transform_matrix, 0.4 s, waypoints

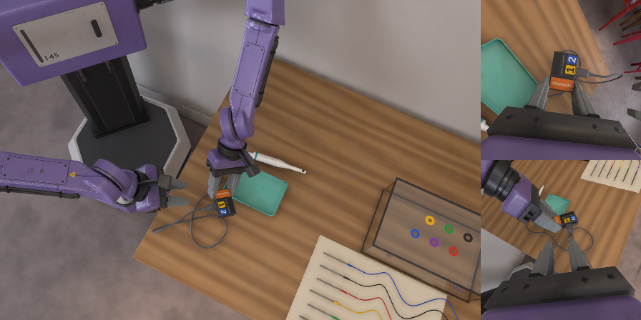R 535 113 920, 14 64 -75, 97 -23 -2, 30. L 541 212 847, 41 -35 -84, -10 -93 34, 44. Camera 846 85 1866, -33 19 -93, 39 92 5
right matrix: 0.187 0.973 0.136 0.535 0.729 -0.230 0.645 0.113 0.659 -0.021 -0.752 0.920; gripper: 0.030
left matrix: 0.905 -0.099 0.413 0.541 0.058 -0.935 -0.350 0.212 0.421 0.341 -0.841 0.847; gripper: 0.044

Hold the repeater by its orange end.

right matrix: 0.163 0.979 0.125 0.549 0.772 -0.205 0.601 0.120 0.614 -0.001 -0.789 0.900
left matrix: 0.902 -0.188 0.388 0.529 -0.008 -0.907 -0.420 0.211 0.431 0.376 -0.820 0.849; gripper: 0.034
